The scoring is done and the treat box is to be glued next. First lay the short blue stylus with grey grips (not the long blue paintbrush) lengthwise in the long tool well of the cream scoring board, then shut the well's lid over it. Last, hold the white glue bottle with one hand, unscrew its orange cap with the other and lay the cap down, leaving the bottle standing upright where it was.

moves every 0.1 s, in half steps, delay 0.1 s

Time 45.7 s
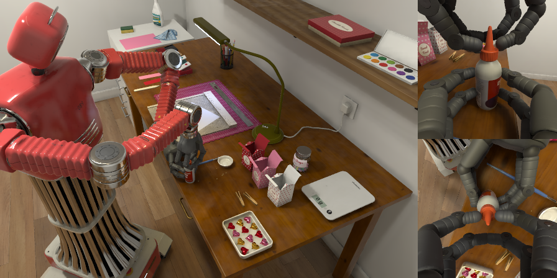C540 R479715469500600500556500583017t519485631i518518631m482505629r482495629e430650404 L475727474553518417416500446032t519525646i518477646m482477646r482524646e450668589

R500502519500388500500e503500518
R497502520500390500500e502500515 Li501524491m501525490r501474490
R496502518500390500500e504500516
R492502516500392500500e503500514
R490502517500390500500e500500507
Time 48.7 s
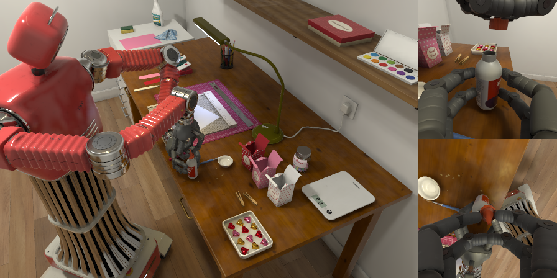C540 R477703472500600499427499432017t517485631i518518632m482505629r482495629e431642405 L479723478555518418417500444032t518525646i518477646m482477646r482524646e448665592

R536530480500536500500i498469477 L561472561500478500500
R525546485499536497500i498469477 L568476569500474500500
R511566490499536497500i498469477 L574482575498472499500
R504578493500536500500i498469477 L575486576498470499500
R500584496500534500500i498469477 L575492576500470500500e488486512
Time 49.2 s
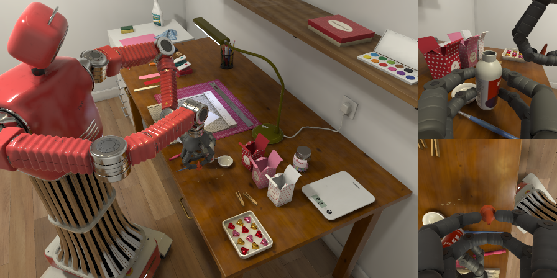C540 R485715468500600499409500460017t517485631i518518632m482505629r482495629e431647407 L496717496571517432431500428032t518525646i518477646m482477646r482524646e441659600

R498580496500532500500i498469477 L577494577500470500500e493486507
R498568496499524497500i497469477 L577498577500470500500e497488505
R499558497501516498500i497469477 L577498577500470500500
R498544499500508500500i497469477 L577500577501470498500
R498530499500504500500i497469477 L575502576501470498500
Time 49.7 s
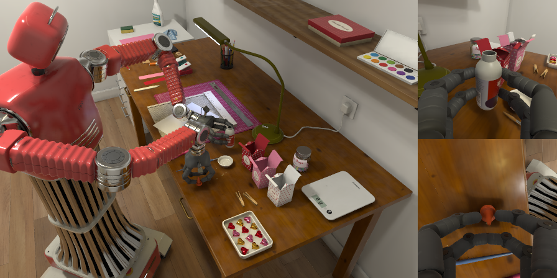C540 R485734467499600500402499482017t517485631i518518632m482505629r482495629e430658408 L518717517587517454453500412032t518525646i518477646m482477646r482524646e439656602

R499514502i497469477 L567508567500474500500
R500508500i497469477 L556516558500478500500
Ri497469477 L542526542500484500500
Ri497469477 L527532528
Rt502520485i497469477 L516532517500496500500
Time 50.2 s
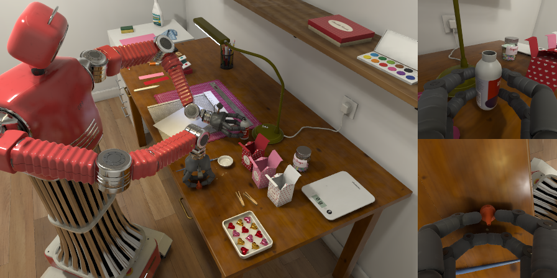C540 R485738467500600499402500482017t517485631i518518632m482505629r482495629e429661409 L533722533594517471471500404032t518525646i518477646m482477646r482524646e441657600

Ri497469477 L506524509
R497500501i497469477 L501516503
Rt499520486i497469477 L500506500
Rt498520487i497469477
Ri497469477 L497500501
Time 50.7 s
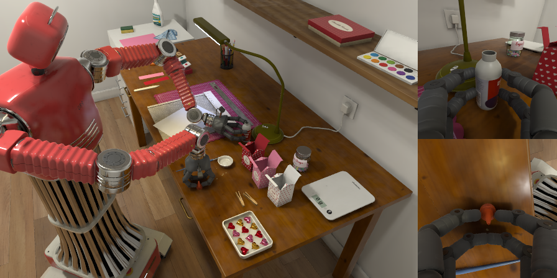C540 R485738467500600499402500482017t520485631i518518632m482505629r482495629e429661409 L535727534594517472472500404032t518525646i518477646m482477646r482524646e443660598

Rt499521485i497470477
Ri497469477
R500498500500500500500t501520485i497469477
Ri497469477
Ri497469477
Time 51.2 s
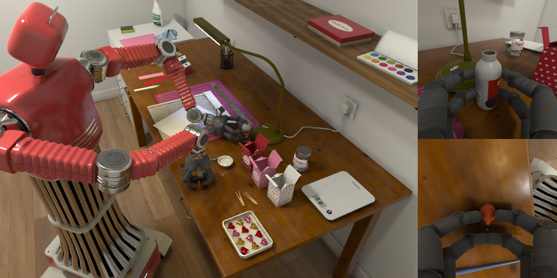C540 R485737467500600499402500482016t519485631i518518632m482505629r482495629e429661409 L535727534595517472472500404032t518525646i518477646m482477646r482524646e443660598

Ri497469477
Ri497469477
Ri497469477
Rm500477480
Rr500523480
Ri500470478m500479481r500522481 Li501523492m501524490r501475490
Rt499510494i500484491m500490492r500510492 Lt500492497i500511497m500512496r500488496
Rt500499500i500499500m500502500r500498500 Lt500501500i500501500m500500501r500500501
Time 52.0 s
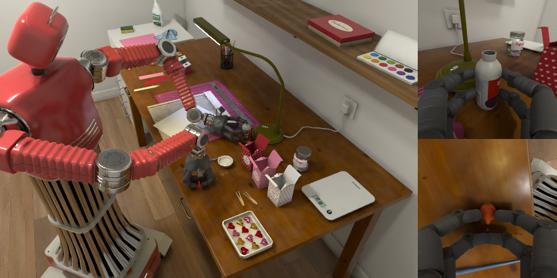C540 R485737467500600499402500482016t520485631i518518632m482505629r482495629e429661409 L535727534595517472472500404032t518525646i518477646m482477646r482524646e443660598

Ri500501500m500504500r500496500 Li500499500m500499500r500501500
Rr500496501
Rt500499500i500502500m500503500r500497500 Lt500501500
Rt500498500i500502500 Li500499500m500499500r500501500
Rt500495500i500505500m500506501r500494501 Lt500505500i500495500m500494500r500505500
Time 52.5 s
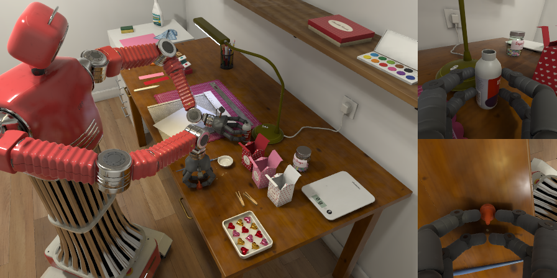C540 R485738466500600499402500482019t520484631i518519632m482509629r482490629e429661409 L535727534594517472472500404037t518527646i518474646m482475646r482526646e443660598

Rt499492500i500507499m500512501r500488501 Lt500508500i500489500m500489500r500510500
Ri500506499m500513501r500488501 Lt500508500m500490500r500510500
Rt499498499i500503499m500509501 Lr500506500
Ri500500499
Ri500498500
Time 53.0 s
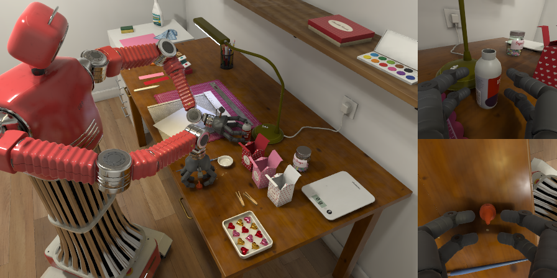C540 R485738467500600499402500482033t519476631i518526631m482523630r482478631e429661409 L535727534594517472472500404056t518536646i518464646m482464646r482536646e443660598

R497492501t500501500i500497500 L493496503
R497486501m500499500 L485494505
R496470500r500501500 L470488510
R494454499 L455482512
R487438494 L440472517
